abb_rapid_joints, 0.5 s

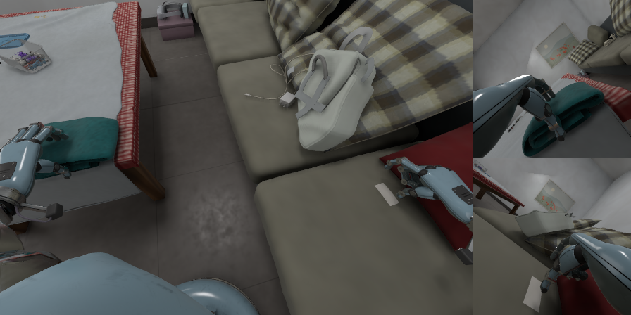R joints 41 47 7 77 103 -54 -71, 710 -259 58, 23 25 -94, 64 69 34, 38, tips 16 46 128, 16 131 127, 7 69 82, -9 63 71, -20 61 63. L joints -46 21 34 130 -49 -22 111, 281 566 132, 29 30 -91, -64 -64 -42, 88, tips 16 -37 127, 24 -141 128, 6 -141 127, -11 -142 123, -28 -145 106. Torso joints 10. Head 30 58. Camera 291 34 541, 45 26 -85, 50 -87 0
T_ROB_R: MoveAbsJ [41.1,46.5,6.9,77.3,102.8,-54.3,-70.6], vmax, fine, tool0;
T_ROB_R: g_MoveTo 37.6;
T_ROB_R: Set_thumb [16.2,45.8,127.7];
T_ROB_R: Set_index [16.4,131.0,127.4];
T_ROB_R: Set_middle [6.7,68.9,81.5];
T_ROB_R: Set_ring [-9.2,62.9,71.4];
T_ROB_R: Set_little [-20.4,60.6,62.6];
T_ROB_L: MoveAbsJ [-45.9,21.4,34.2,130.4,-48.6,-22.0,111.0], vmax, fine, tool0;
T_ROB_L: g_MoveTo 88.1;
T_ROB_L: Set_thumb [16.2,-36.6,127.4];
T_ROB_L: Set_index [24.5,-141.2,127.7];
T_ROB_L: Set_middle [6.1,-141.2,126.8];
T_ROB_L: Set_ring [-11.2,-142.2,122.8];
T_ROB_L: Set_little [-27.7,-145.2,106.5];
Set_torso [10.4];
Set_head [30.0,58.5];

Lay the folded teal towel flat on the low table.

T_ROB_R: g_MoveTo 36.9;
T_ROB_R: Set_thumb [16.7,46.5,127.8];
T_ROB_R: Set_index [15.6,131.0,127.3];
T_ROB_R: Set_middle [6.8,69.3,81.8];
T_ROB_R: Set_ring [-9.8,63.3,71.5];
T_ROB_R: Set_little [-19.8,60.6,62.4];
T_ROB_L: MoveAbsJ [-43.3,29.1,35.0,126.7,-42.8,-25.4,109.8], vmax, fine, tool0;
T_ROB_L: g_MoveTo 86.8;
T_ROB_L: Set_thumb [16.2,-36.6,126.4];
T_ROB_L: Set_index [24.4,-141.8,127.5];
T_ROB_L: Set_middle [6.1,-141.6,126.7];
T_ROB_L: Set_ring [-11.2,-142.2,122.9];
T_ROB_L: Set_little [-27.6,-145.2,106.5];
